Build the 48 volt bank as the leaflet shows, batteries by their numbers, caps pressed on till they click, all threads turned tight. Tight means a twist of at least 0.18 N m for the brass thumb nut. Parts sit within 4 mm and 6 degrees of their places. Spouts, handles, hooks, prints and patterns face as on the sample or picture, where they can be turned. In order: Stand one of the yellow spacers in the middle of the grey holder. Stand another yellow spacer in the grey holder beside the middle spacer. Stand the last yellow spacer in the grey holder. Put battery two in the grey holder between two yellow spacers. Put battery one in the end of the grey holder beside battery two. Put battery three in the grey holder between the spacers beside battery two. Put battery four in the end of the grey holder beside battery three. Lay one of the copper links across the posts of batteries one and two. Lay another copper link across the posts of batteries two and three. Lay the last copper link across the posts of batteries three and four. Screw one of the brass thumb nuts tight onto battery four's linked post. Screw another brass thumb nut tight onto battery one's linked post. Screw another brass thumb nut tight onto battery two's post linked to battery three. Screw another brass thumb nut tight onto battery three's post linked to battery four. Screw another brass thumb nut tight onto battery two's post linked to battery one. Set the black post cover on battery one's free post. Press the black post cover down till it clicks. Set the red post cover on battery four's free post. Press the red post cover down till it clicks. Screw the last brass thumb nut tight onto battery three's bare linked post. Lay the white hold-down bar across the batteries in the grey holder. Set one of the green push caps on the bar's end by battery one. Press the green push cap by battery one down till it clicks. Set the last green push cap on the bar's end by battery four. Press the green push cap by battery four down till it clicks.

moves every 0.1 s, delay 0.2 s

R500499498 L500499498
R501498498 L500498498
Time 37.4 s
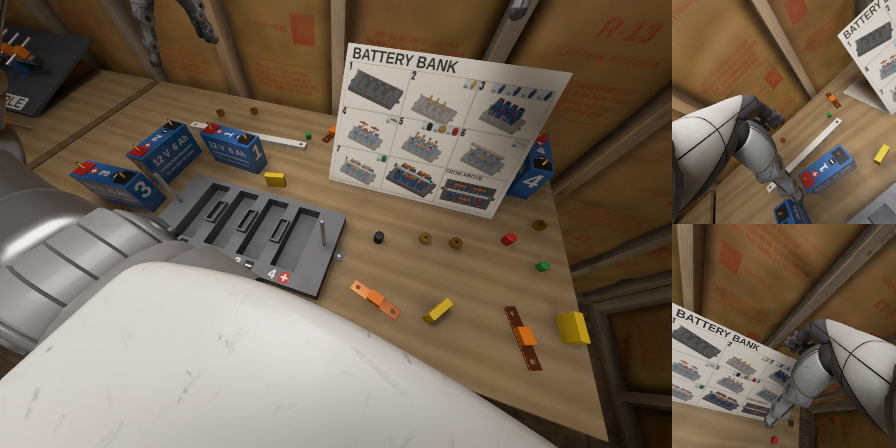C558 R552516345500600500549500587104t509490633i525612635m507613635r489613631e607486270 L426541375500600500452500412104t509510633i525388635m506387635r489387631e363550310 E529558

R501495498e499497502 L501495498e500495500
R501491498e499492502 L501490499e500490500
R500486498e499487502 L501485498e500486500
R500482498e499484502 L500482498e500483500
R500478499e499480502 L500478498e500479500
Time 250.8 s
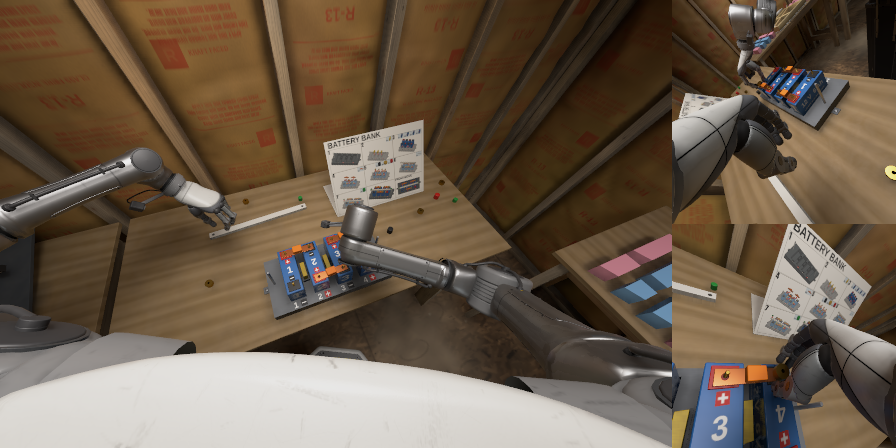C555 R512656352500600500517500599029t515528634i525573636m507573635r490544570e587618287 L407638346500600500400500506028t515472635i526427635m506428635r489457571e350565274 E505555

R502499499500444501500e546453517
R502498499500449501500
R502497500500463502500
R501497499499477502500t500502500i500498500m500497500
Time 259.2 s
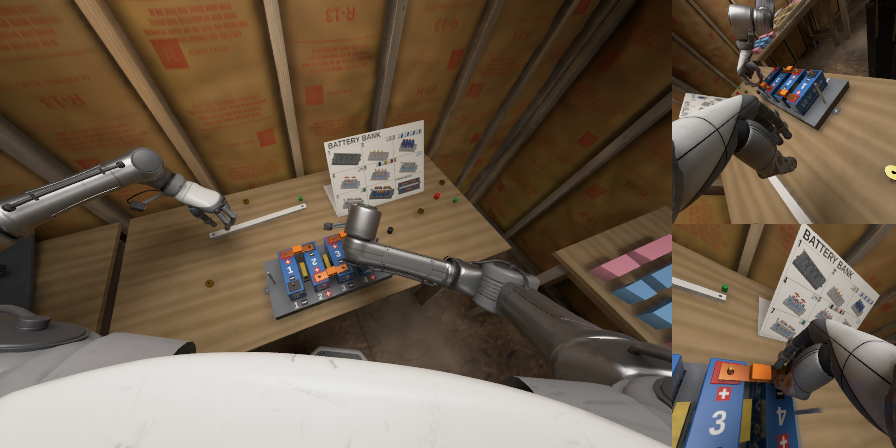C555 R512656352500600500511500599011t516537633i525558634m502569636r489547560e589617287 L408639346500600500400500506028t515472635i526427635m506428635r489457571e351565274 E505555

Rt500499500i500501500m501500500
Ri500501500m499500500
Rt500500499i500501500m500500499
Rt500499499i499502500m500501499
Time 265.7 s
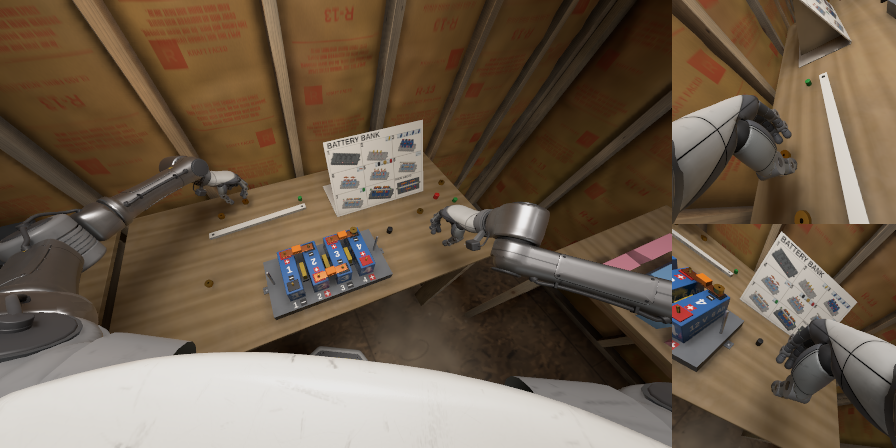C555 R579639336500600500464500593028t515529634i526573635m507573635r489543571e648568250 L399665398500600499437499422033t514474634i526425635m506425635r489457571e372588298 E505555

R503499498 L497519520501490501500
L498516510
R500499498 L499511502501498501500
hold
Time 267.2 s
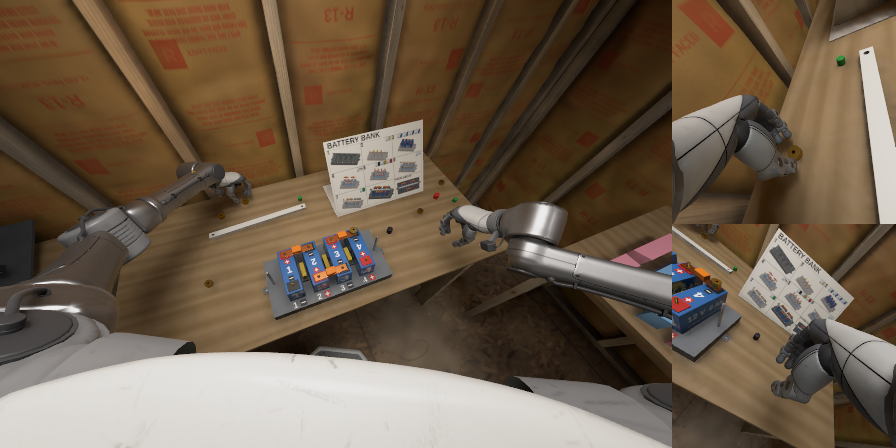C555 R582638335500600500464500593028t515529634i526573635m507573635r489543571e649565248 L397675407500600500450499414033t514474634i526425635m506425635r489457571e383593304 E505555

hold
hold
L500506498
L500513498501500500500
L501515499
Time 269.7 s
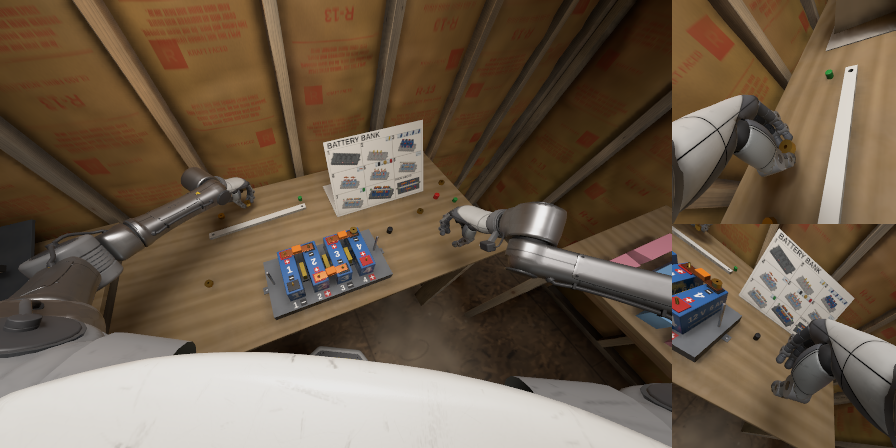C555 R582638335500600500464500593028t515529634i526573635m507573635r489543571e649565248 L408670393499600500463500407018t516466634i526431635m506432635r489455562e373596291 E505555

L532482458500489500500t500489497r500498499
L531481458500489499500t500489497
L532482457499488499500t500489497
L532482457499488500500t500489497
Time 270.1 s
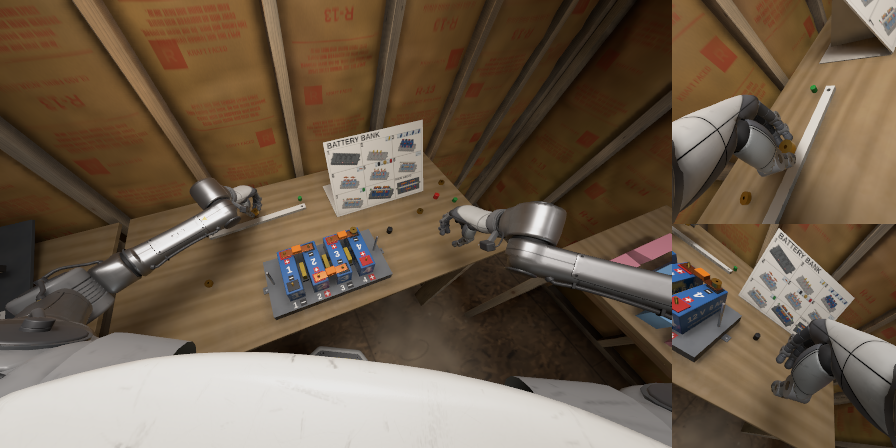C555 R582639335500600500464500593028t515529634i526573635m507573635r489543571e649565248 L422661374500600501481501402018t516466634i526431635m506432635r489453560e370606274 E505555

L532482458499489500500t500489497
L532482458499489500500t500489497e514518489
L532483458499489500500t500489497
L532483457499489500500t500489497
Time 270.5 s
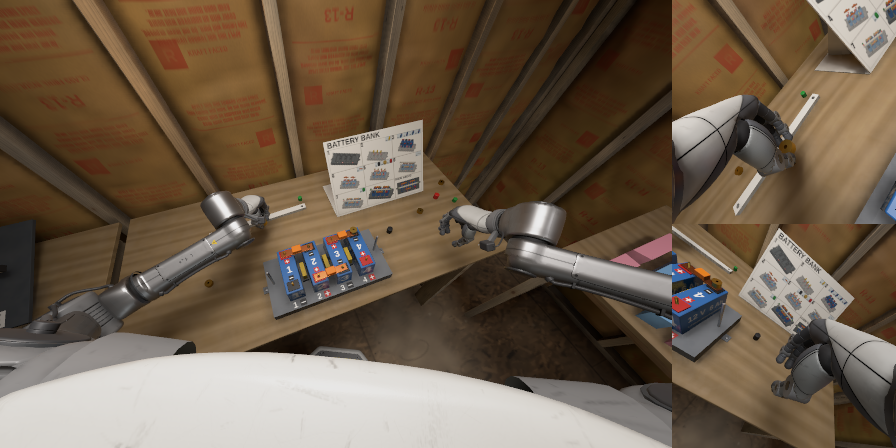C555 R582639335500600500464500593028t515529634i526573635m507573635r489543571e649565248 L436654357500600501497501400018t516466634i526431635m506432635r489453560e374614266 E505555

L532483457499489500500t500489497
L531485459499489501500t500489497
L528490462499490501500t500490497
L521498472499493500500t500490497
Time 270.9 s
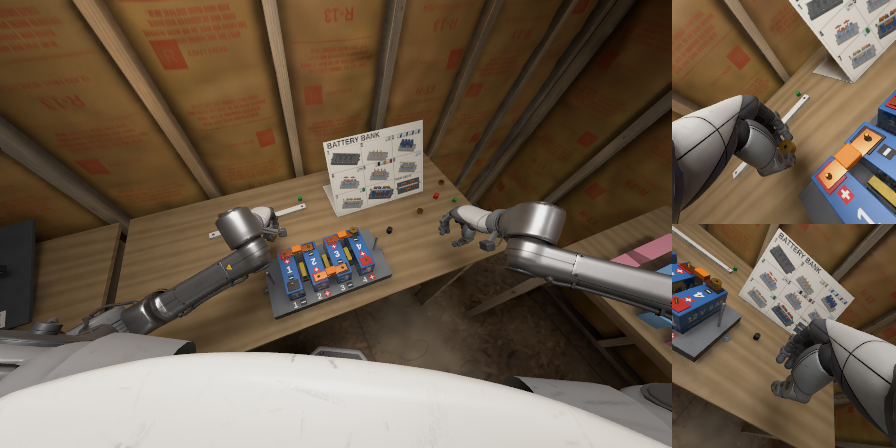C555 R582639335500600500464500593028t515529634i526573635m507573635r489543571e649565249 L449647340500600501514501401018t516466634i526431635m506432635r489453560e385623263 E505555

L513506482499497500500t500489497
L506510491t500489497e504503497
L500510496t500489497
L499507499t500490497
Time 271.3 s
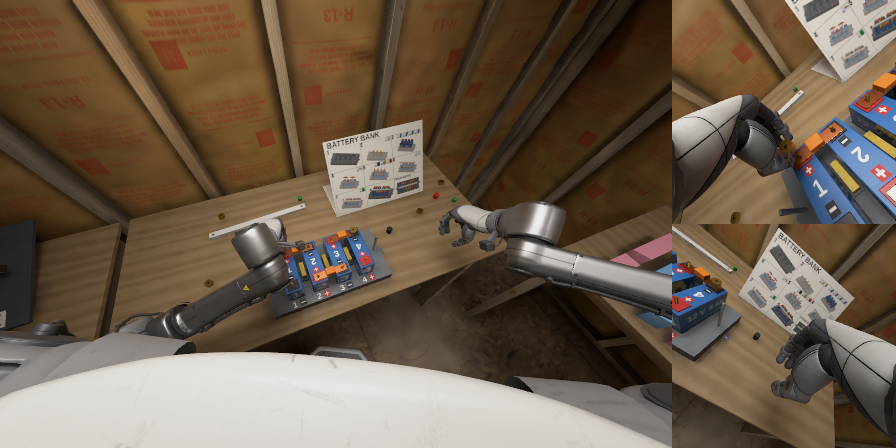C555 R581639335500600500464500593028t515529634i526573635m507573635r489543571e649565249 L455648332500600501520501402018t516466634i526431635m506432635r489453560e391628260 E505555

Lt500490497
Lt500490497
Lt500490497
Lt500490497
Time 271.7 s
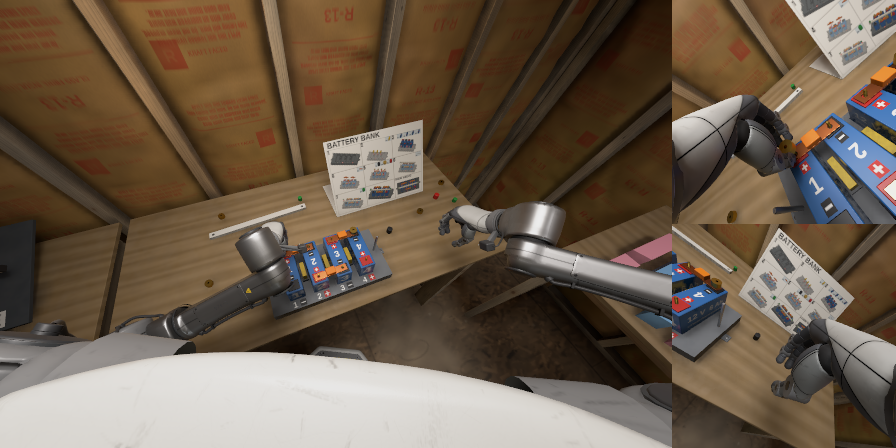C555 R581639335500600500464500593028t515529634i526573635m507573635r489543571e649565248 L455650332500600500520500402018t516466634i526431635m506432635r489453560e391628259 E505555

Lt500490497
Lt500490497i499507498
Lt500490497
Lt500490497
Lt500489497
Lt500489497
Lt500489497
L498500499t500489497
Lt500489497
Lt499490497
Lt499490497
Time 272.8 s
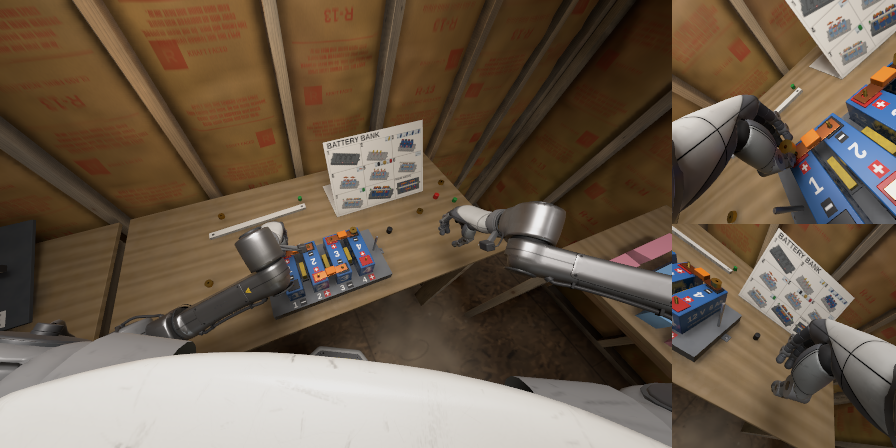C555 R581639335500600500464500593028t515529634i526573635m507573635r489543571e649565248 L455650332500600500520500402018t516466634i526431635m506433635r489453560e391628259 E505555

Lt499489497
Lt499489497
L499500500t499489497
L498502500t499490497
L497504499t499490497
L498505499t499489497
L499507499t499489497
L500509499t499489497
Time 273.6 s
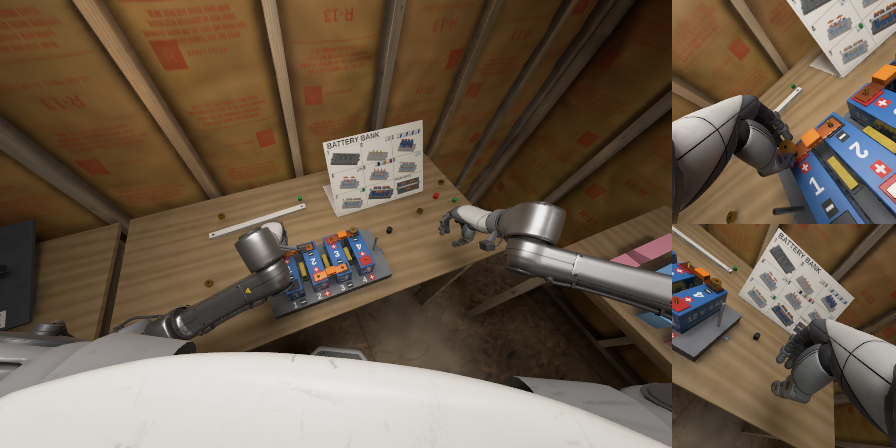C555 R581639335500600500464500593028t515529634i526573635m507573635r489543571e649565248 L454651332500600500520500402018t516466634i526431635m506433635r489453560e390628259 E505555

L499509499t499489497
Lt499489497
Lt499489497m500503499
Lt499489497
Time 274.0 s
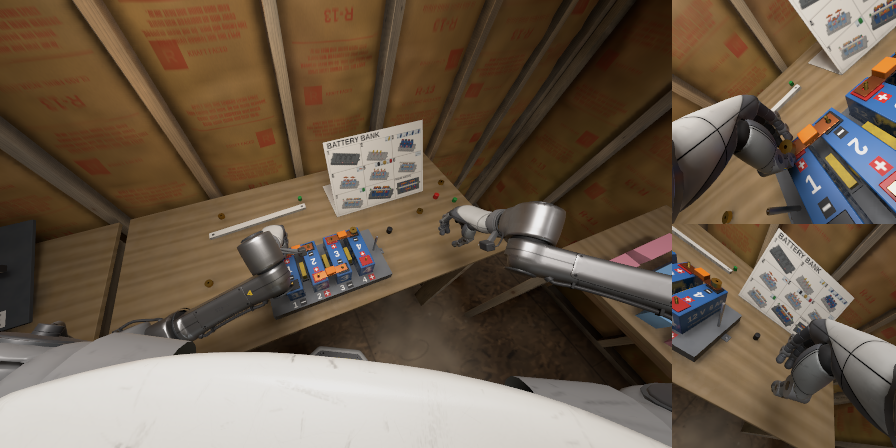C555 R581639335500600500464500593028t515529634i526573635m507573635r489543571e649565249 L455655332500600500520500402018t516466634i526432635m506433635r489453560e390628257 E505555

Lt499489497
Lt499489497
Lt499489497
Lt499489497
Lt499489497
Lt499489497
Lt499489497
L499501500500512500500t500483495i499508498m500505499
L498501500500533500500t500482494i499509497m500506498e456469507
L498501500500549500500t500482494
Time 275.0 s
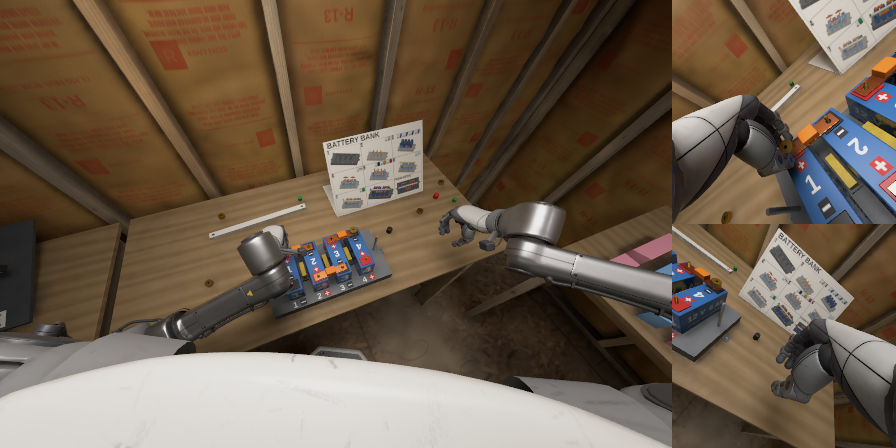C555 R581639335500600500464500593028t515529634i526573635m507573635r489543571e648565249 L454655332500600500514500401017t516466634i526432635m506433635r489453560e388627257 E505555

L498501499500555499500t500482494i498509497
L498501499499556499500t500482494
L499501499499556499500t500482494e458425543
L499502499499556499500t500482494
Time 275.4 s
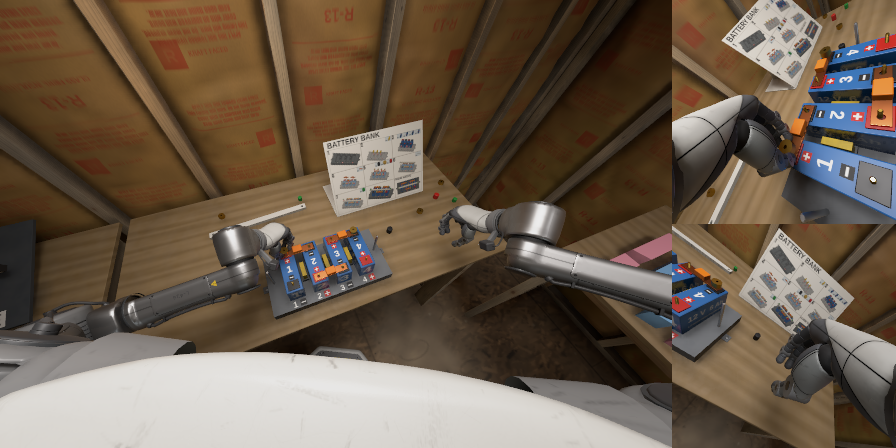C555 R582639335500600500464500593028t515529634i526573635m507573635r489543571e649565249 L455655332499600500443500417017t516466634i526432635m507434635r489453560e366604266 E505555

L499502499499556499500t500482494
L498501500499554499500t500482495
L497501500499552499500t500482494m500504499e515447558
L498502500499551500500t500482494
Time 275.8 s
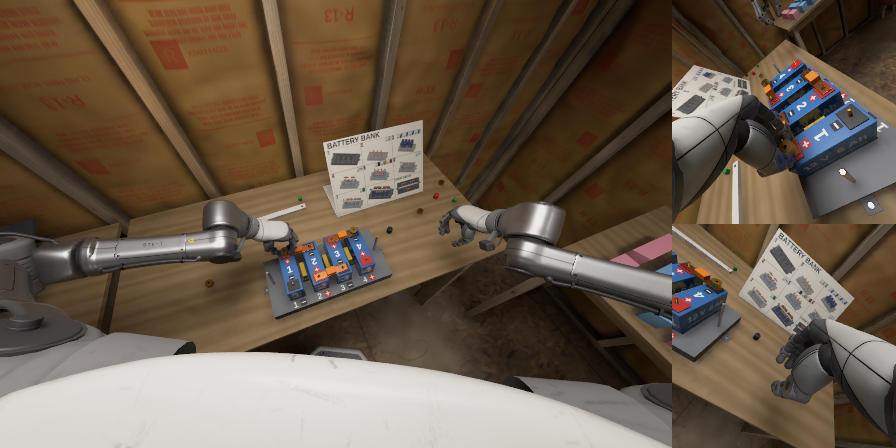C555 R582639335500600500464500593028t515529634i526573635m507573635r489543571e649565249 L455655332500600501402500482016t516466634i526432635m506435634r489453560e359574289 E505555

L499502498498553501500t499483495i498512497
L499501498498556501500t499484495m501503500
L499501498498557501500t499484495
L500501498499556501500t499483494
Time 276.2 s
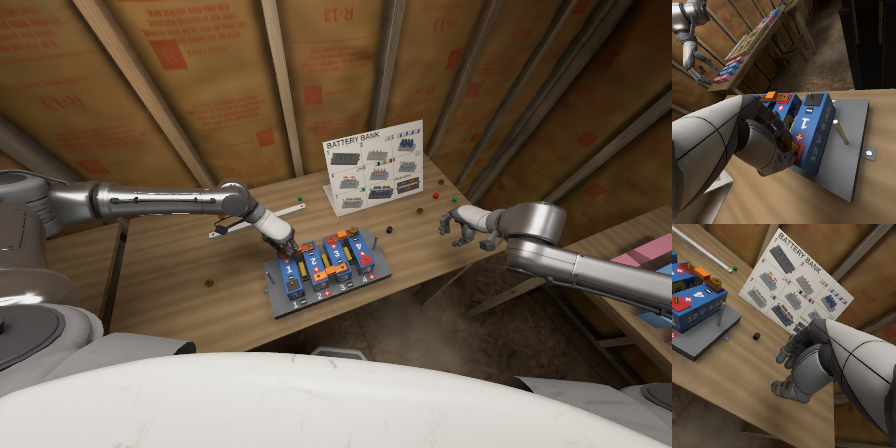C555 R581638335500600500464500593028t515529634i526573635m507573635r489543571e649565249 L454655333500600501411500545016t516465634i526431635m506434634r489453560e365565303 E505555

L499501498499556501500t499483495m500506498
L499501498500556502500t499483495e544503533
L499501498500557502500t499483495m500505498
L499501498500549502500t499489497i499506498m500503499
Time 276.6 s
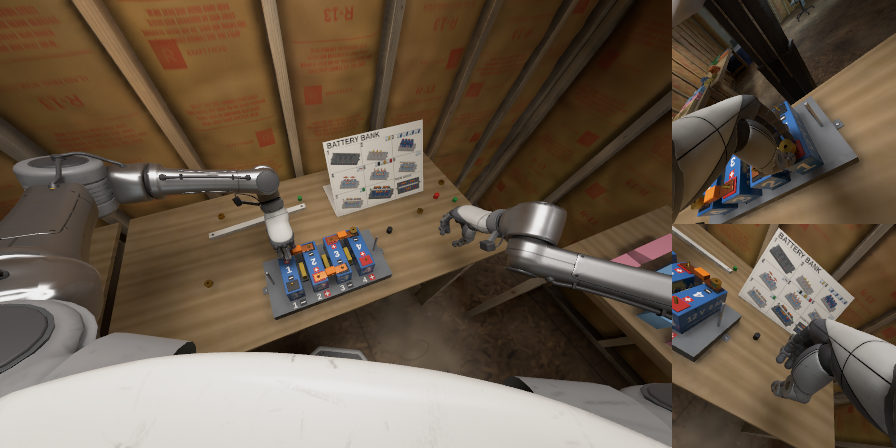C555 R581638335500600500464500593028t515529634i526573635m507573635r489543571e649565248 L455655332501600500480500598017t516466634i525432635m507434635r489453560e384568319 E505555

L498501499499530501500t500498499i500501500m500501500
L498501499500513501500t500500499i500499500m500499500
Li500499500m500499500
Lt500500499i500499500m500498500
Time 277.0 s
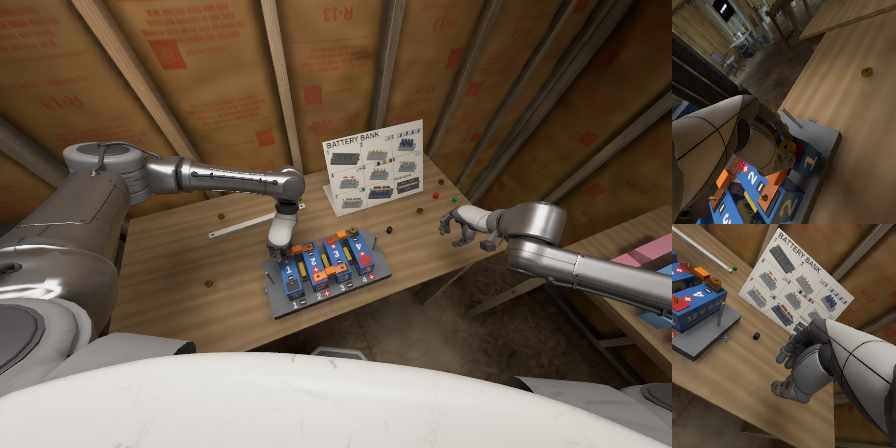C555 R581638335500600500464500593028t515529634i526573635m507573635r489543571e648565248 L455655332500600500527500596019t516467634i526431636m506434635r489453560e393568325 E505555

Lt500500501i500498500m500498500
Lt500503500i500496500m500496500
Li500497500m500496500
hold
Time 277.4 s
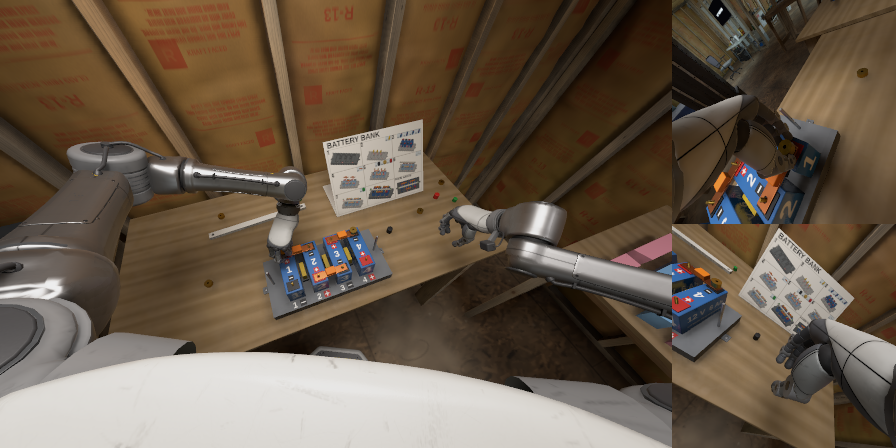C555 R581638335500600500464500593028t515529634i526573635m507573635r489543571e649565248 L455655332500600500527500596023t515469634i526429636m506431635r489453560e394569325 E505555

L499496498500497500500t500501500r500502505
L498489498500490500500r500503507
L498485498500478499500r500503507
L498490498500462499500r500501506e475493486
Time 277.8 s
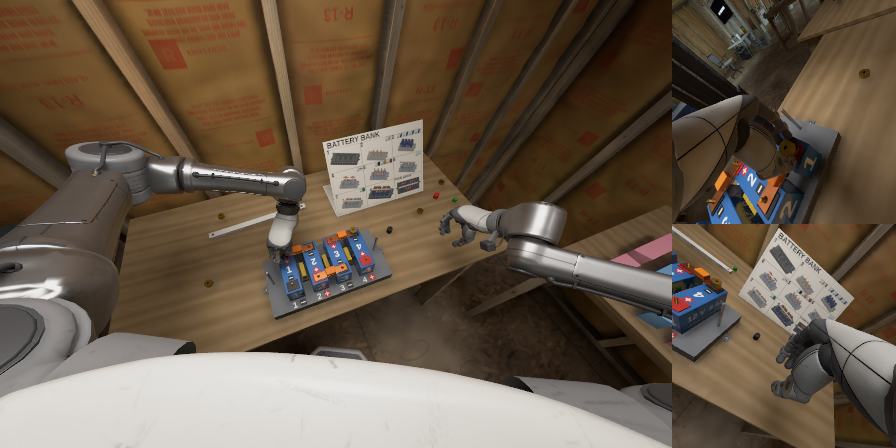C555 R581638335500600500464500593028t515529634i526573635m507573635r489543571e649565248 L455653332499600500522500598027t515471634i526427636m506428635r489455565e392568324 E505555

L499497499500451500500e469495480
L499500499500446500500r500500503
L498500499500445499500
L498499499500444499500e462495467
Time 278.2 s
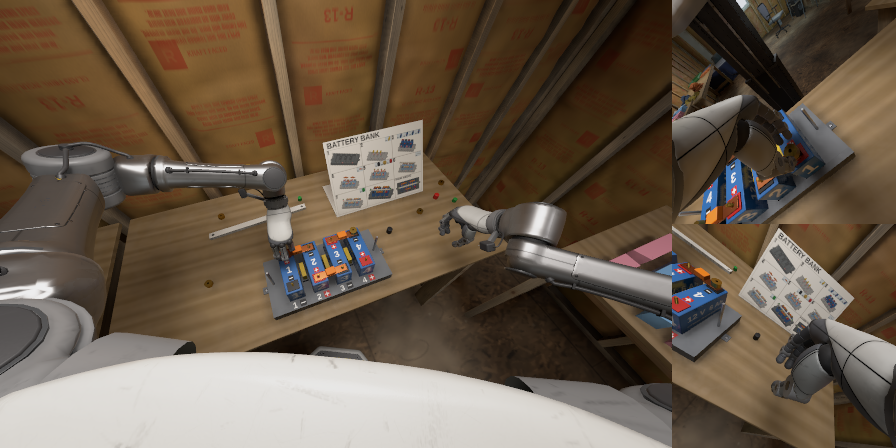C555 R581639335500600500464500593028t515529634i526573635m507573635r489543571e649565248 L455651332499600500460499591028t515471634i526427636m506428635r489456571e380566317 E505555

L499500499500444499500
L499501498501445499500
L499500499501446499500
L500499498501448498500e475523455
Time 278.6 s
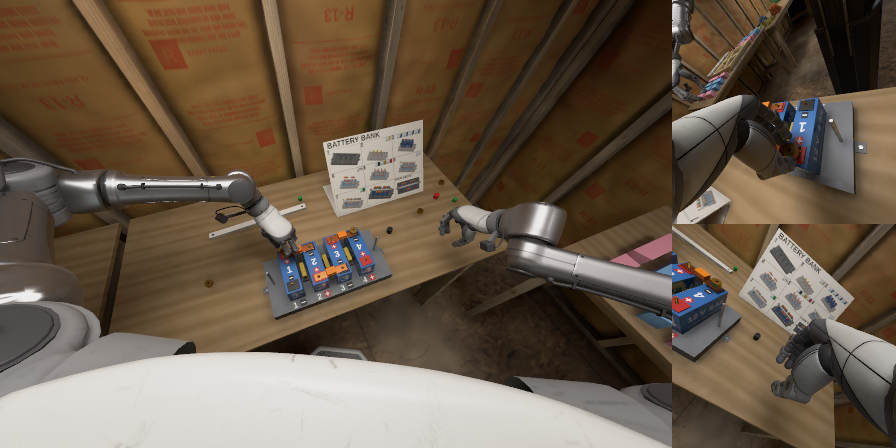C555 R582639335500600500464500593028t515529634i526573635m507573635r489543571e649565248 L455651332498600499410499544028t515471634i526427636m506428635r489457571e369564307 E505555

L501499497501449498500
L501500497501448499500
L501500498502446499500
L501500499502444500500
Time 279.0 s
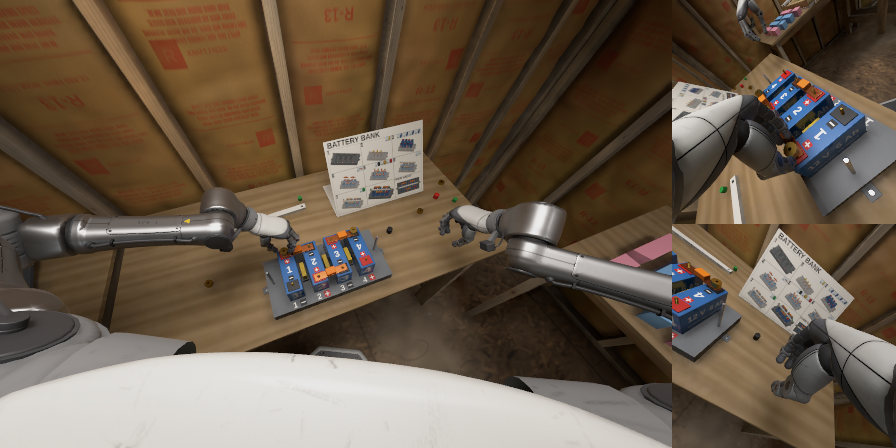C555 R582638335500600500464500593028t515529634i526573635m507573635r489543571e649565248 L455651332499600498407499463028t515471634i526427636m506428635r489457571e357576284 E505555

L500499499502444500500
L500499500502444500500
L500500500502444501500
L500500499501444502500
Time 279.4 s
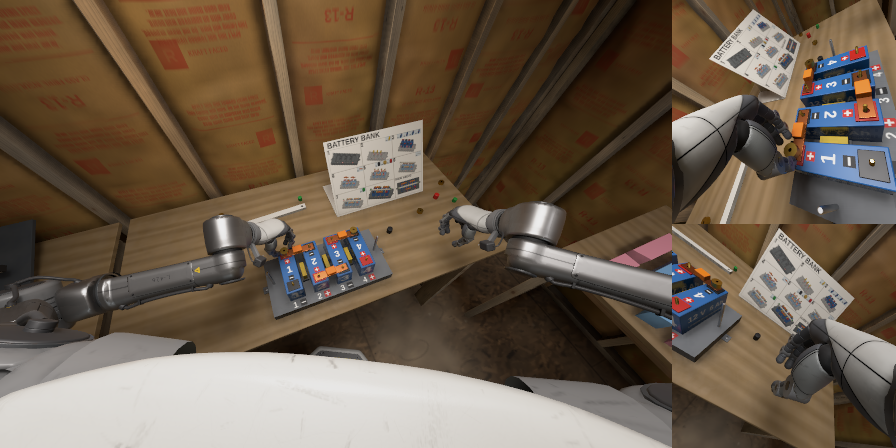C555 R582639335500600500464500593028t515529634i526573635m507573635r489543571e649565249 L455651332501600499452499412028t515471634i526427636m506428635r489457571e362598270 E505555

L500501498500447502500
L500506498500460501500
L500511498501474501500i500503500m500502500
L499509498501487502500t501497501i500506500m500505500
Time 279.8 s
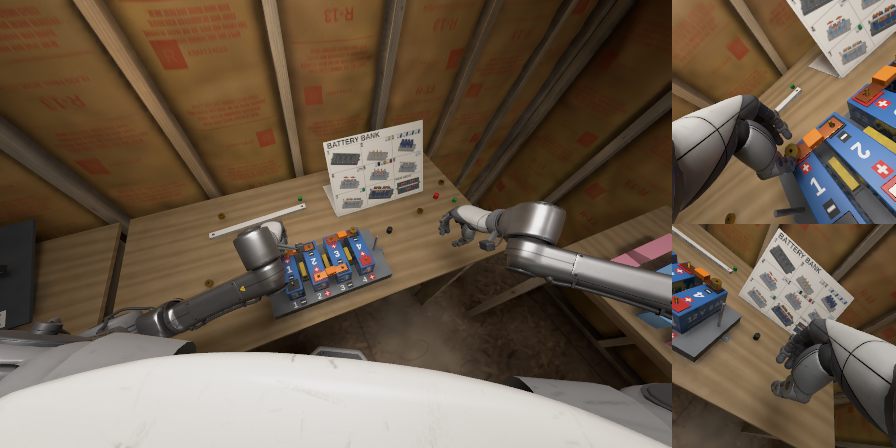C555 R581639335500600500464500593028t515529634i526573635m507573635r489543571e649565249 L454651332501600500526499403028t515471634i526427636m506428635r489457571e386624263 E505555

R498498498 L499505498
Lt501496500i500505500m500505500
L499500499500500500500i500501500m500501500
Lt502482494i498509497m500507497r500500498
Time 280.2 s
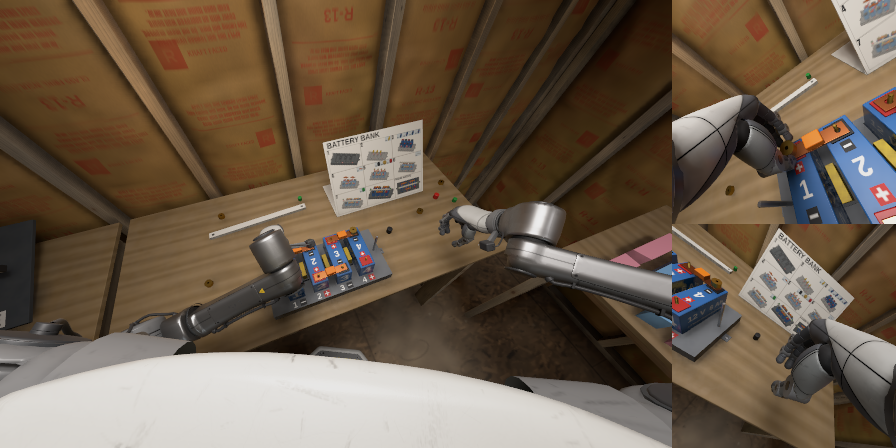C555 R581639335500600500464500593028t515529634i526573635m507573635r489543571e649565249 L454654332500600501542501409021t515469635i526432636m506432635r489457571e395630261 E505555

L500500499500505500500t503468487i497516494m500513493r500500497
L499500500500523500500t504463483i497520492m499516491r500500497e468481504
L499499500500542500500t504464484m499515492r500500497
L498499500500551499500t505461481i496521491m499517492r500500497
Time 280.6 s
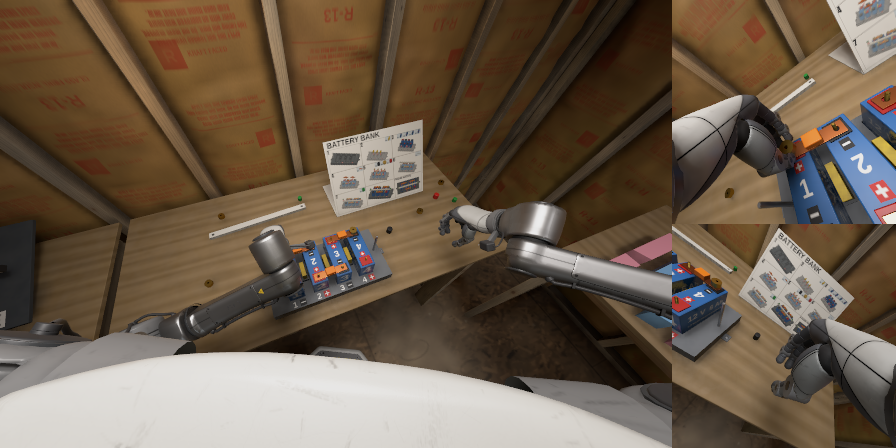C555 R581639335500600500464500593028t515529634i526573635m507573635r489543571e648565249 L454655332499600500529501404015t516466634i526433635m506435634r489457569e390627261 E505555

L498499500500553499500t505458478i495523490m500519491r500500497e439441514
L499499499500554499500t506456477i495524490r500500497
L499499499499554499500t505458478i497524490r500499497
L499499499499553499500t504461481i499522491m500517492r500499497
